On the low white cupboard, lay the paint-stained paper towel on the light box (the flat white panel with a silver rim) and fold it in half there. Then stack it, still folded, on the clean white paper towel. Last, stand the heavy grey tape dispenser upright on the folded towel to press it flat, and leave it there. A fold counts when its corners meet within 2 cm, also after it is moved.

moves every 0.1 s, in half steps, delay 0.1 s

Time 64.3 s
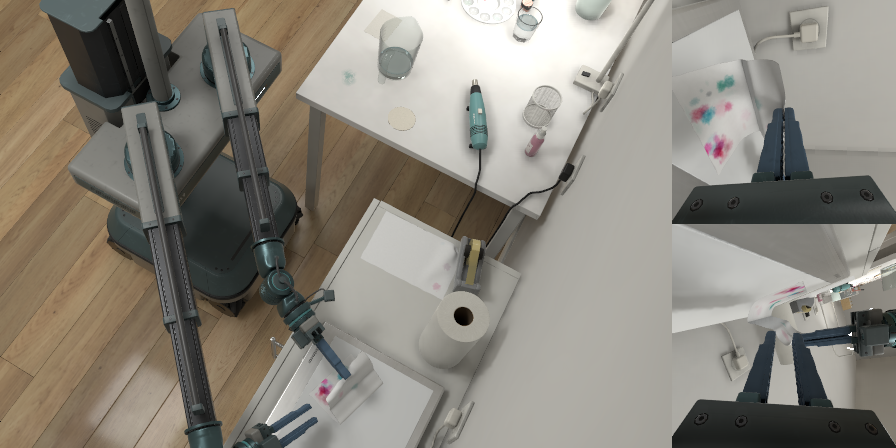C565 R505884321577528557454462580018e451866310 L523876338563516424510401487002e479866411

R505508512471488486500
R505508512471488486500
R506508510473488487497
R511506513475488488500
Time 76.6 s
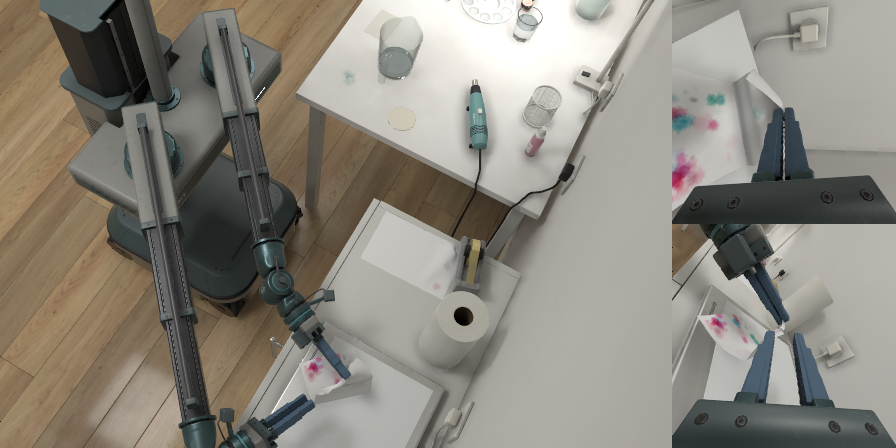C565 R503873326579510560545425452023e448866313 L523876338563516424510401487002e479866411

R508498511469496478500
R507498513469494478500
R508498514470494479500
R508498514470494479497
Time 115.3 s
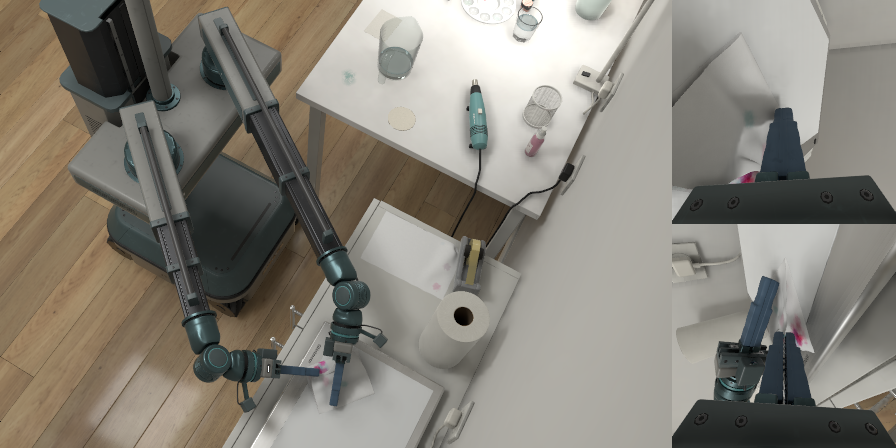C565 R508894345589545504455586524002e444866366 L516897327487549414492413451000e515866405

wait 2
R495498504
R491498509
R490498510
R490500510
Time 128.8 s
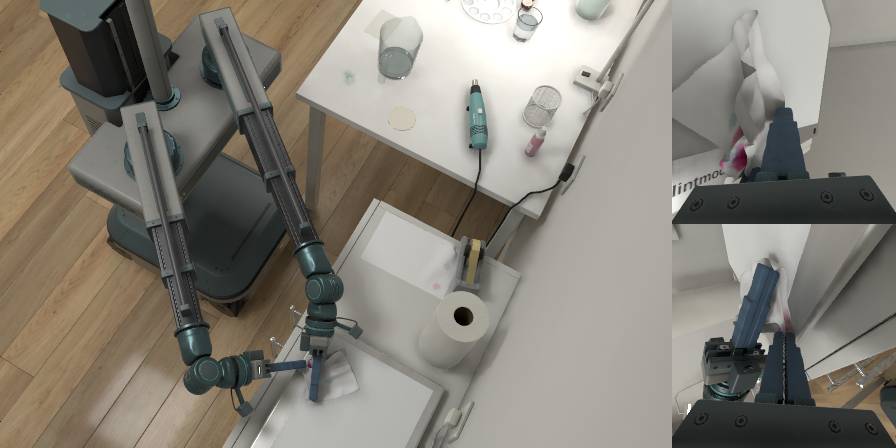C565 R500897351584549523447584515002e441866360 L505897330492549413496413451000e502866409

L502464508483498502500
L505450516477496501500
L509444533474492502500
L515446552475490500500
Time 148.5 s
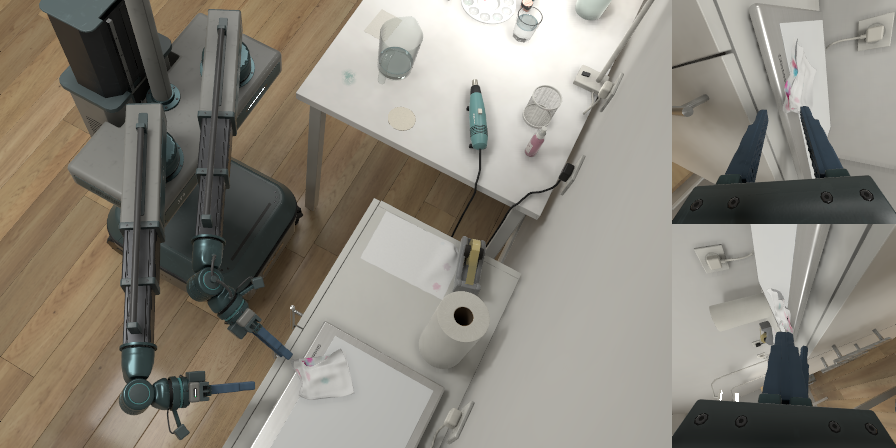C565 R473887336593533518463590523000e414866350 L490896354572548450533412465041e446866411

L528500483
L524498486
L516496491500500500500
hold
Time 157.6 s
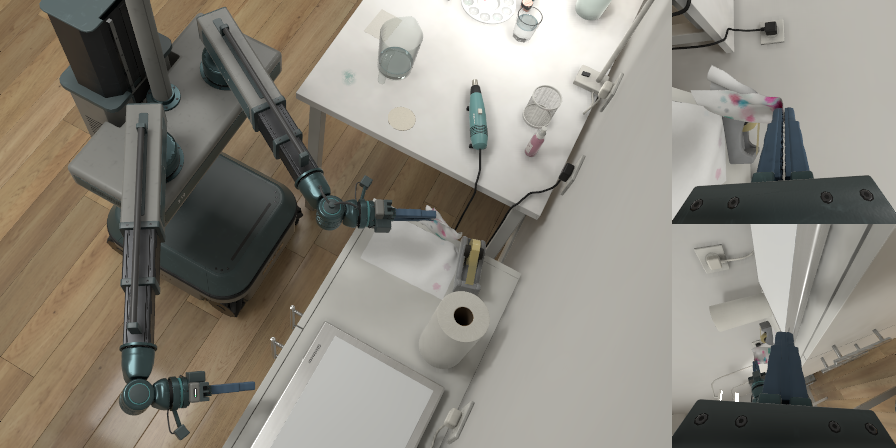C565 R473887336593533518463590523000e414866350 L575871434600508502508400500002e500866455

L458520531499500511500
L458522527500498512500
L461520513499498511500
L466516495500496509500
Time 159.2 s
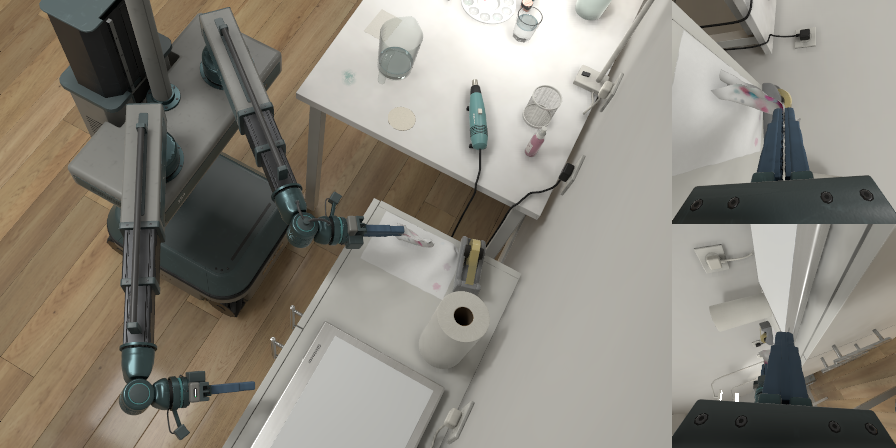C565 R473887336593533518463590523000e414866350 L558880427597523511523403502002e488866444

L512482532499532493500
L504490539499534497500
L498498540500532500500
L494504536501528503500
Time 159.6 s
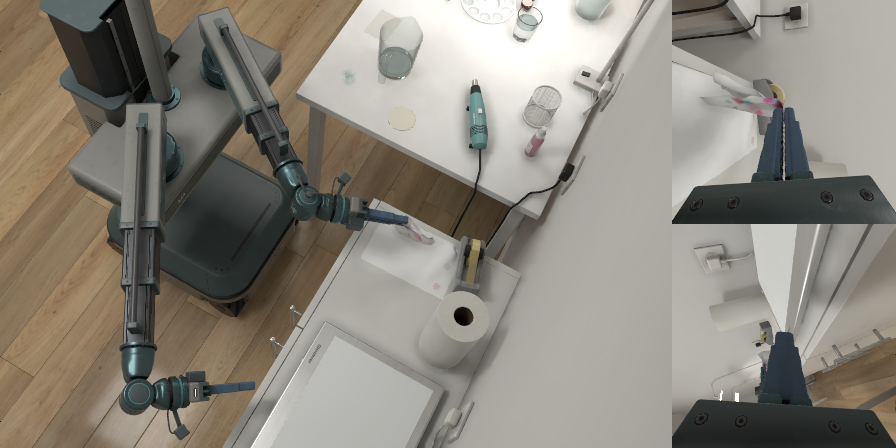C565 R473887336593533518463590523000e414866350 L560878433598519490519402498002e489866461

L488510525502520505500
L483514514501508507500
L483516498500496509500
L482514483501486507500
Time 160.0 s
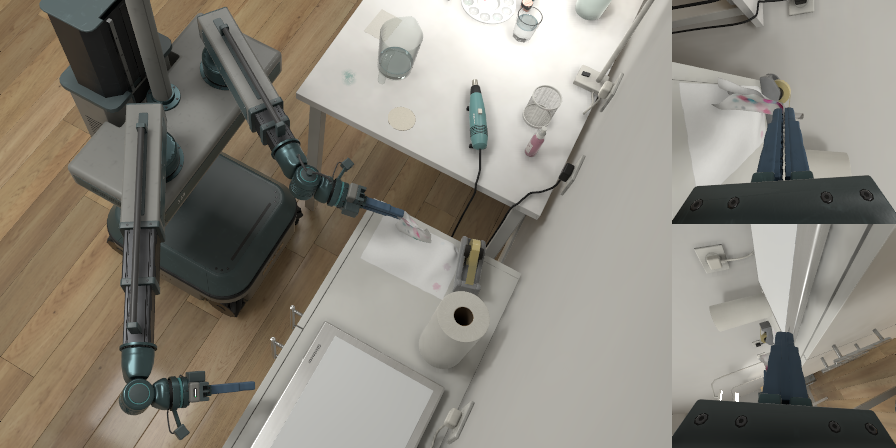C565 R473887336593533518463590523000e414866350 L557880437595523479522403495002e487866474

L483512472501478507500
L487512470501474507500
L493508480500482504500
hold
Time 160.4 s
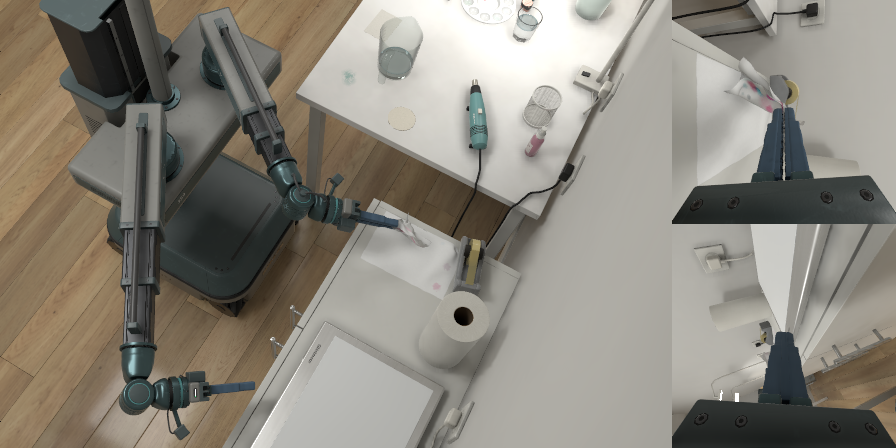C565 R473887336593533518463590523000e414866350 L554883431596528494528404498002e485866459

hold
L500498504500500500500
L499498502
L500494500
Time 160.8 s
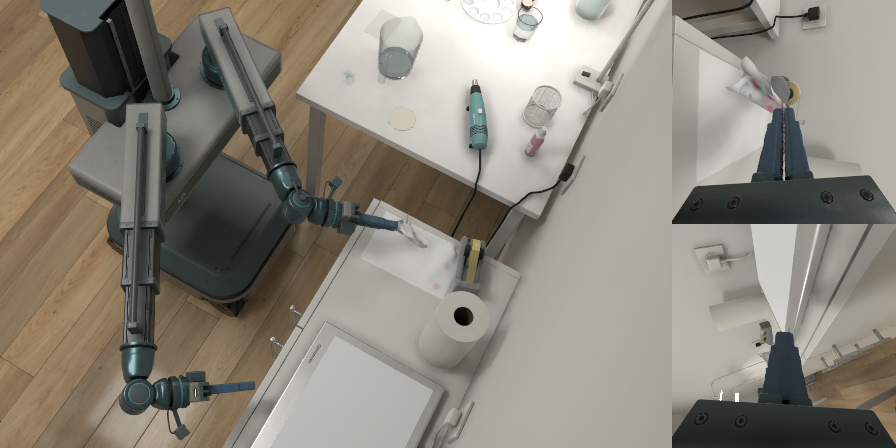C565 R473887336593533518463590523000e414866350 L554883431596528495528404498002e485866459

L508478493500496491500
L518460487498492483500
L533446486499490477500
L547440494499490472500
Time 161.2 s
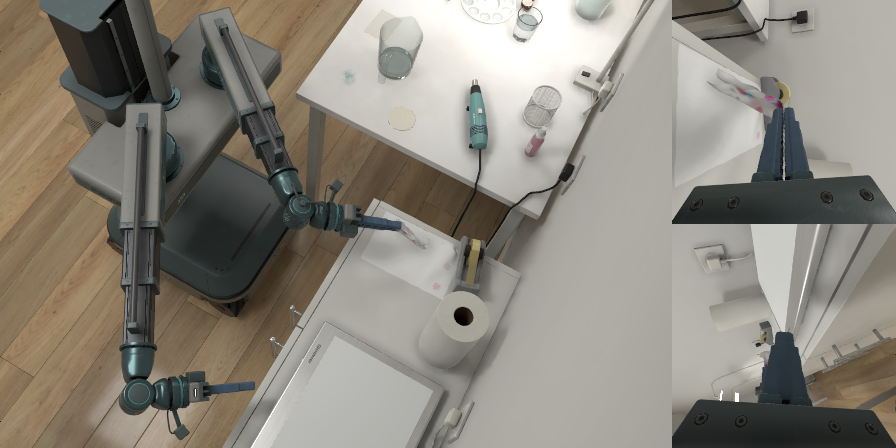C565 R473887336593533518463590523000e414866350 L558877429598518499518402500002e487866453

L557440509501490473500
L557446525499492477500
L555462546500494484500
L553480561
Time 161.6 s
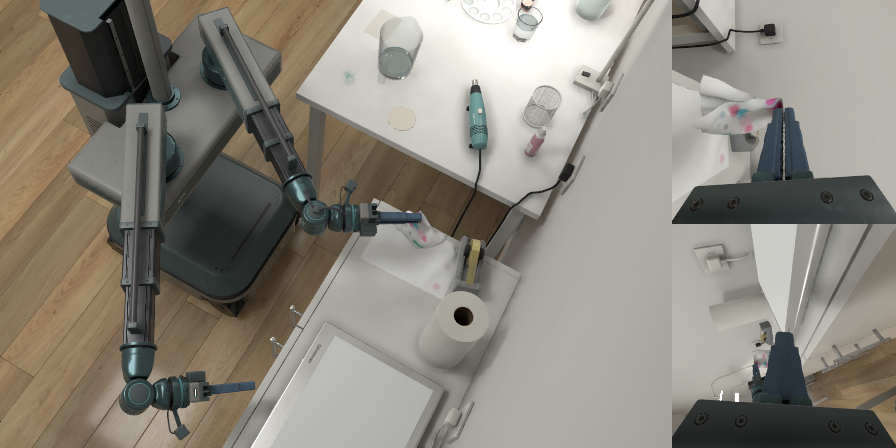C565 R473887336593533518463590523000e414866350 L570867433600502505502400500002e496866453

L546496566500500500500
L539510562499500506500
L524530543499500515500
L513546526499500522500
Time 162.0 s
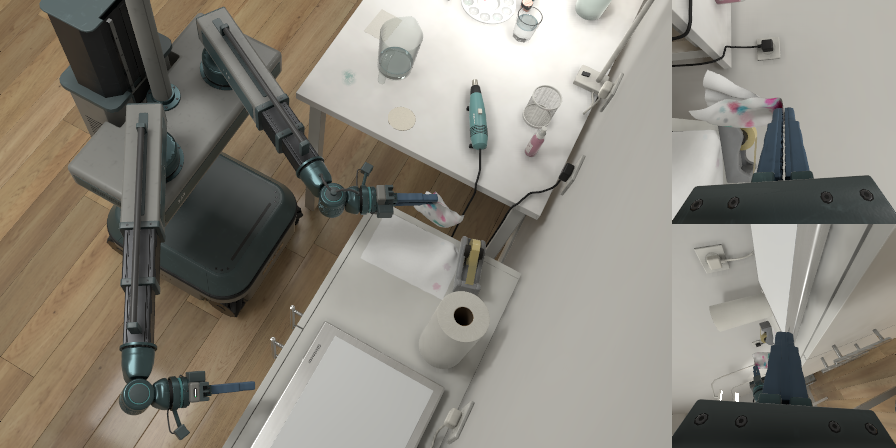C565 R473887336593533518463590523000e414866350 L578869444600504505504400500002e502866462

L502558508498500529500
L499564502497500530500
L498560499498500529500
L496550498498500524500
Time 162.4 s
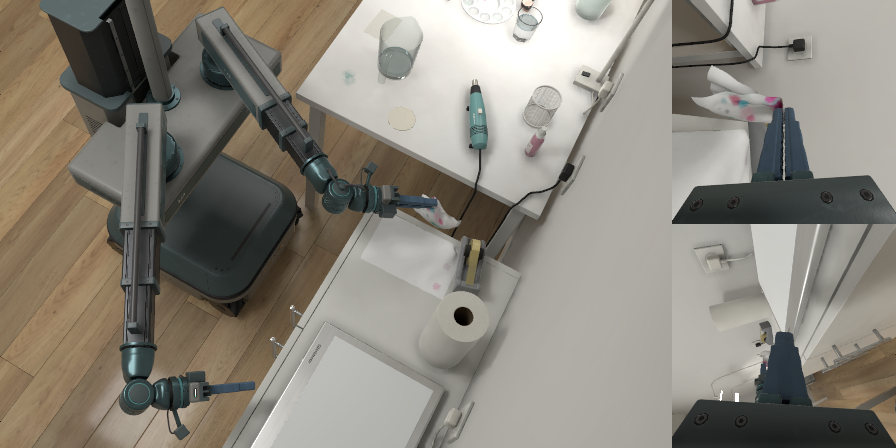C565 R473887336593533518463590523000e414866350 L579882445597526505526403501002e505866464

L496530498499500515500
hold
hold
hold
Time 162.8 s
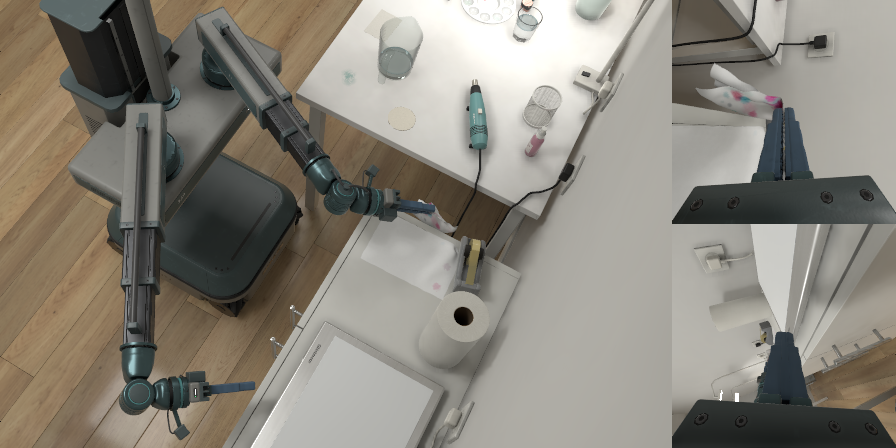C565 R473887336593533518463590523000e414866350 L578886445595532505532405502002e505866463

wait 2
L497510496501500507500
L491524488499500513500
L480528475499498515500
L469526465499496515500
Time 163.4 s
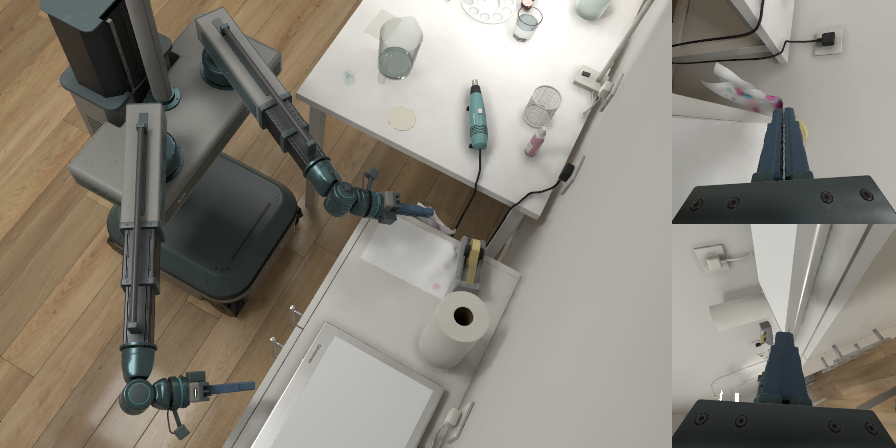C565 R473887336593533518463590523000e414866350 L576890442592538505538408502002e505866461

L461522458498494512500
L454518454499492511500
L450516454500490509500
L450516454500490509500
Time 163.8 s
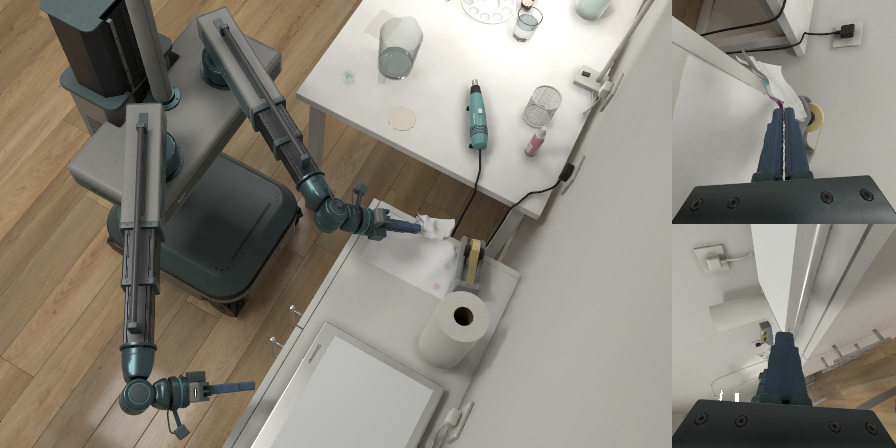C565 R473887336593533518463590523000e414866350 L567894432589545510545411505002e500866449

L452516455497490510500
L452516458497490510500
L457514462500490509500
L464514466500490509500
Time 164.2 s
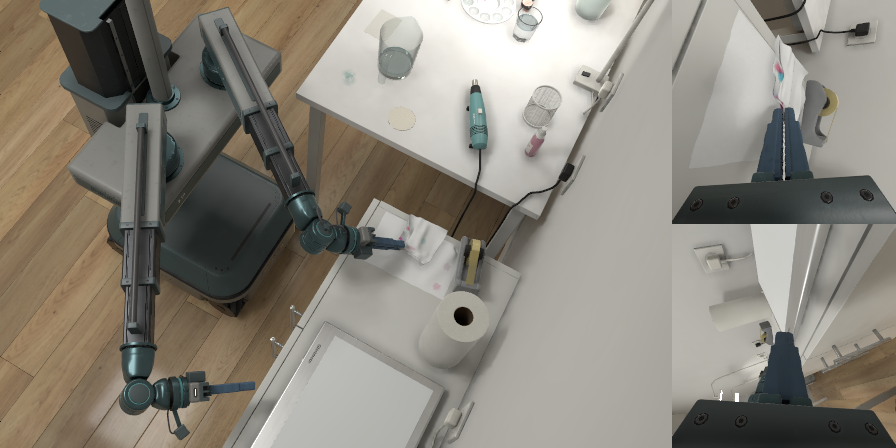C565 R473887336593533518463590523000e414866350 L557898423585551516550414509002e495866437

L473512474498492508500
L480510482496494507500
L488504493
hold
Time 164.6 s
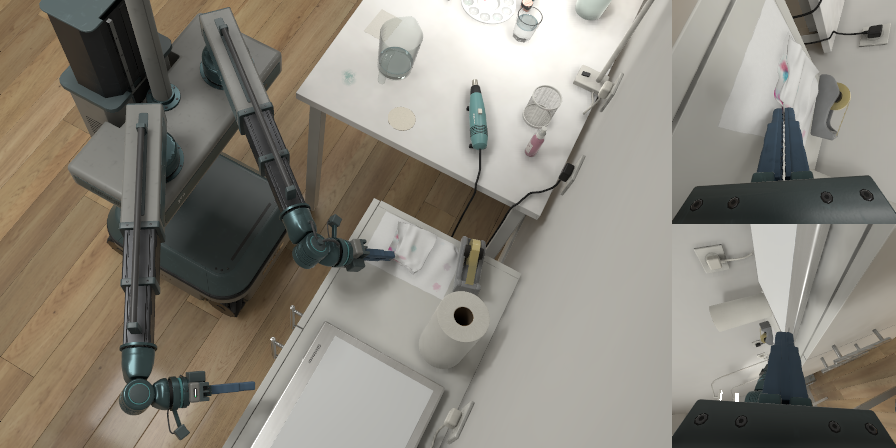C565 R473887336593533518463590523000e414866350 L553900419582555519553416512002e494866432

L499498502
hold
L501496503500500500510
L499494502
L497494501501500498500
L491492500
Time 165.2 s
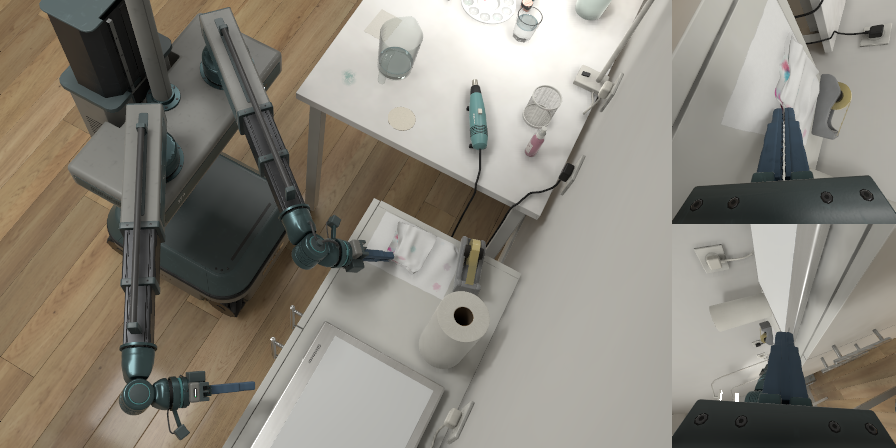C565 R473887336593533518463590523000e414866350 L553900418582554519553416512002e493866431

L483490498500500496500
L472486496501500494500
L463482496502500492500
L458474493502500488500
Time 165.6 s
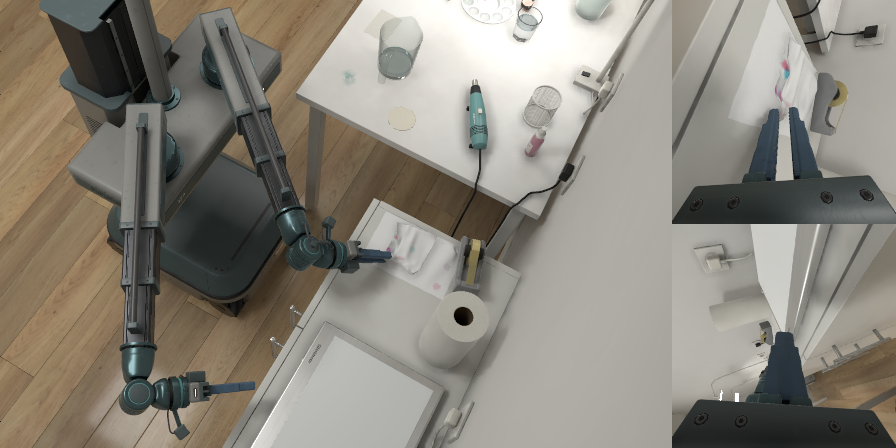C565 R473887336593533518463590523000e414866350 L548898417584552519550414511012e487866430

L461470492503500486500
L475476495501500489500
hold
hold
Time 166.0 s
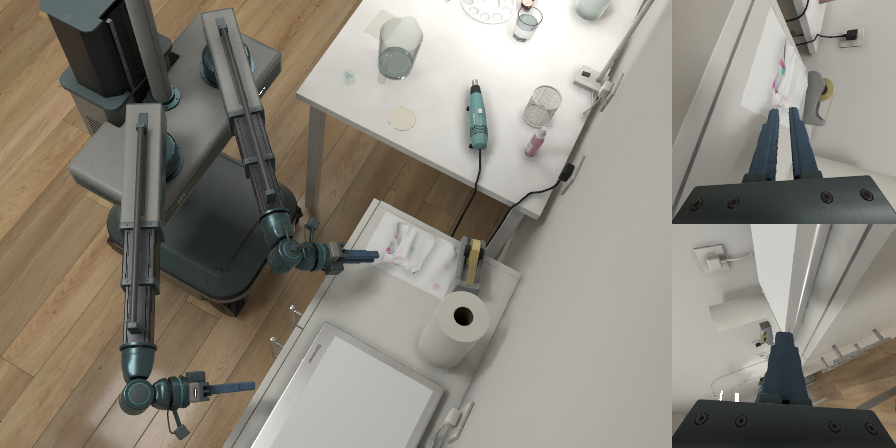C565 R473887336593533518463590523000e414866350 L542894416587545520544411510012e481866428

hold
R499492502 L501494503
R499484502e500488500 L501486503e501488498
R499472502e500476500 L499472502e501476498
R500458504e500464500 L499458502e499464497
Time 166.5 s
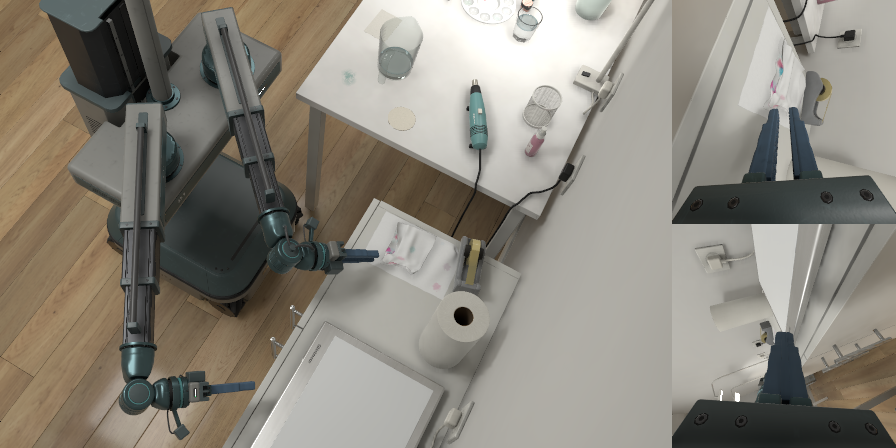C565 R473886336593533518463590523000e414865350 L542893416587545520543410510012e481865429

R500446504e498456499 L499448502e498456499
R501436503e498454499 L498438504e496454498
R499438502e496454498 L499440502e496454498
R499442502e498454499 L499442502e498454499
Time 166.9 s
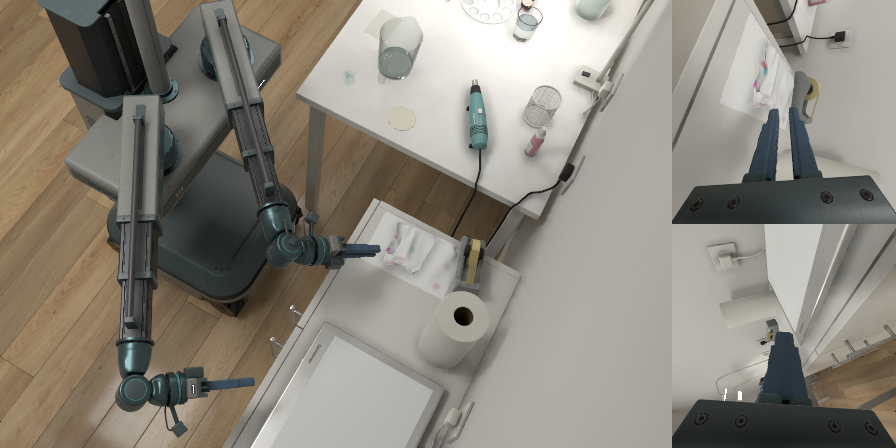C565 R473877336593532518464591523000e414856350 L542884416588544520542410510012e481856429

R499446502e498454499 L501446503e501454498
R499446502e498454499 L500446504e500454500
R499444502e498454499 L501444503e499454497
R501446503e500454500 L499446502e499454497
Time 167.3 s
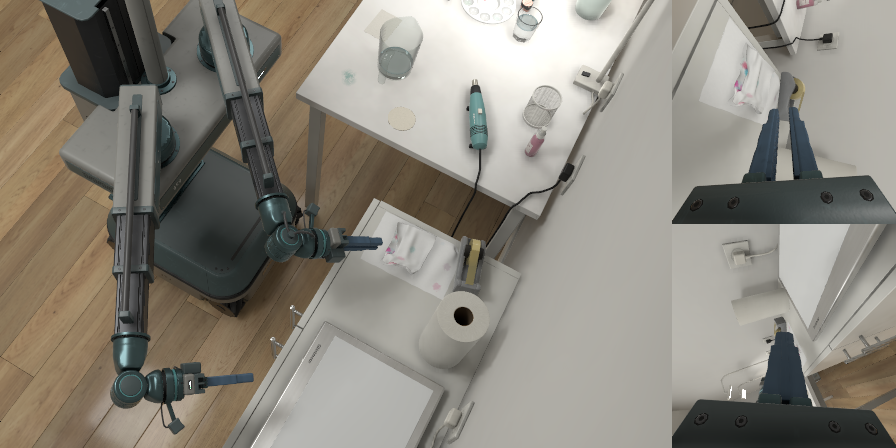C565 R473866336593532518465591523000e413846350 L542873416588543520542410510012e481846429

R501444503e500454500 L499446502e499454497
R501446503e500454500 L499448502e499454497
R498446504e498454499 L499446502e499454497
R498448504e498454499 L501448503e501454498
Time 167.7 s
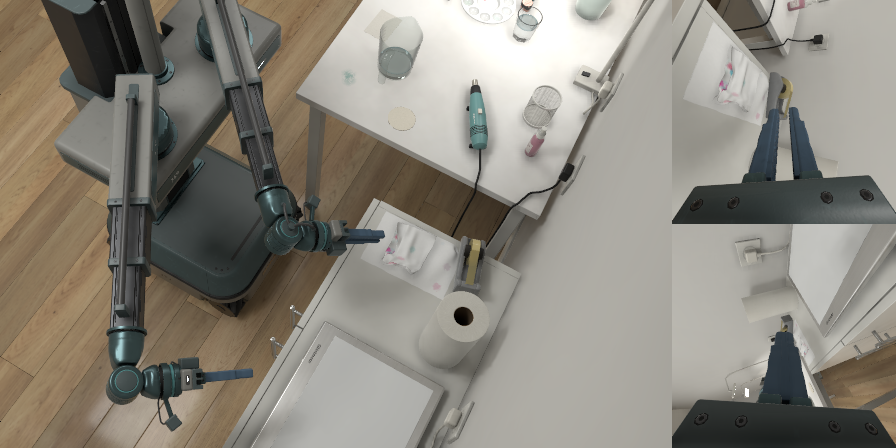C565 R473856336593532518465591523000e414836350 L542863416588543520542410510012e481836428

R499452502e500454500 L500454504e503454499
R499464502e503462499 L500466504e503462499
R501480503 L499480502
hold
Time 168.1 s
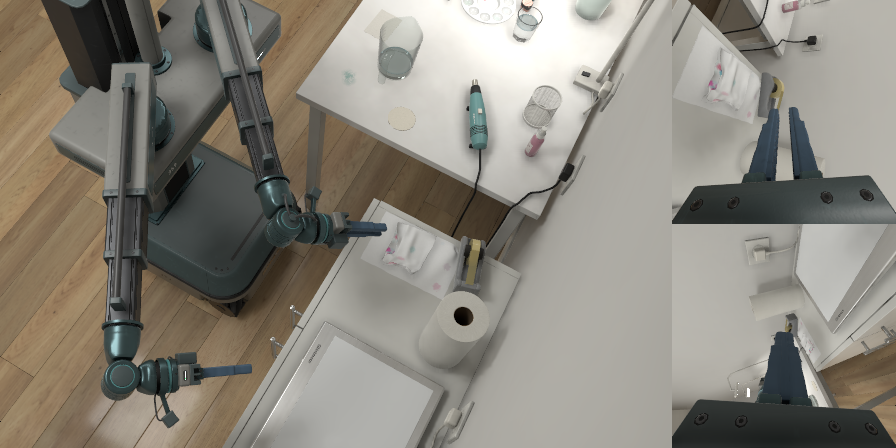C565 R473848336593533518463590523000e414827350 L542855416587545520543410510012e481827429

hold
hold
L514512503496506507505
L531528501493512517511
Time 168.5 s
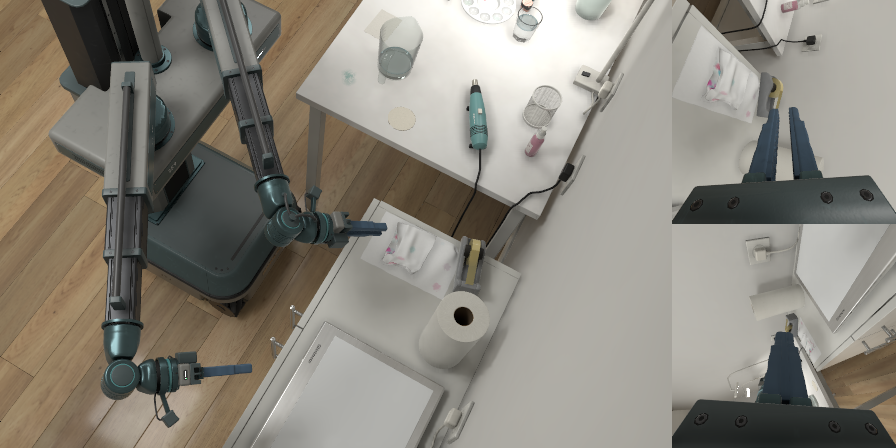C565 R473847336593533518463590523000e414826350 L542854416587544520543410510012e481826429

L546542500490518522500
L550546500490520526518
L555548500489522528500
L555546500488522530517
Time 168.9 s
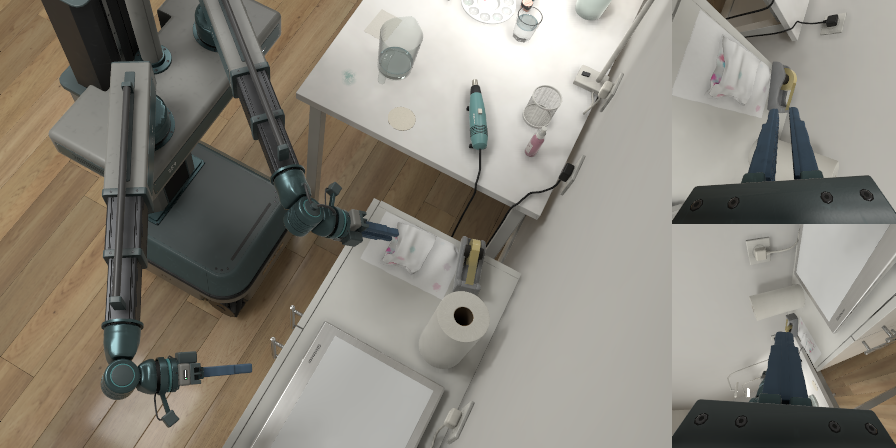C565 R473847336593533518463590523000e414826350 L550862415582557507557418509019e491826435

L553542499486520529500
L553540499486520529507
L556538499489522528500
L555534500489520528507
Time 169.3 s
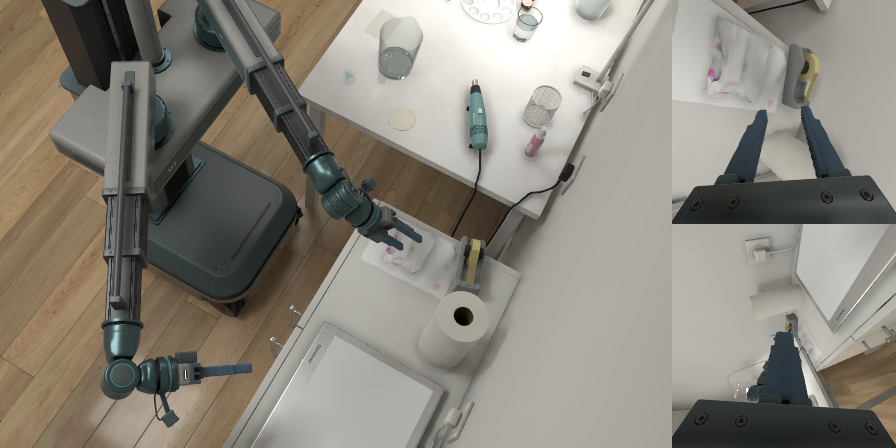C565 R473847336593533518463590523000e414826350 L562872415568573490574433506043e508826444

L553532499490520531500
L555528500490520531506
L556524499490518531500
L556520499490518531507
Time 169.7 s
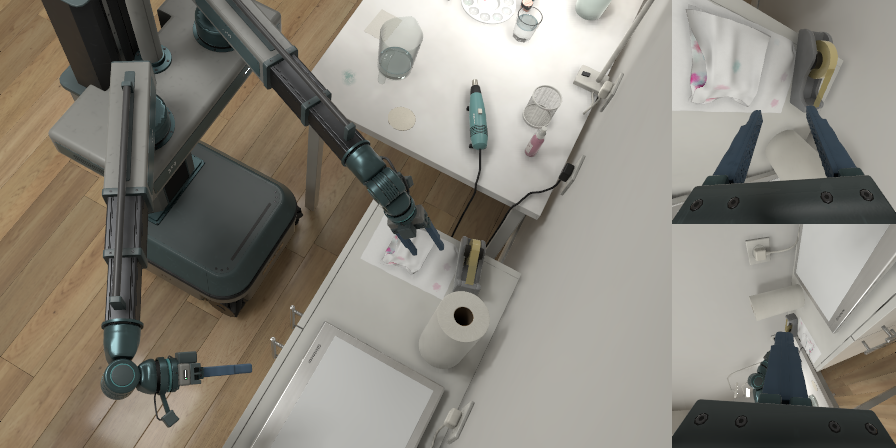C565 R473847336593533518463590523000e414826350 L574879414548584476587450498056e528826450

L553516499490516531500
L555512500490516531507
L555508500490516531500
L555504500493516530506
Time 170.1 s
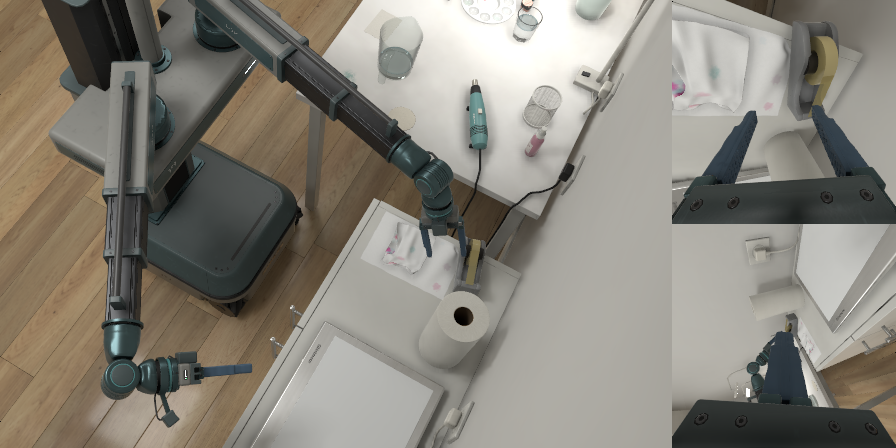C565 R473847336593533518463590523000e414826350 L585883413525591466595470490070e552826453

L553500499493514530500
L548496499493512528504
L541494500494510524500
L532492499496508520500
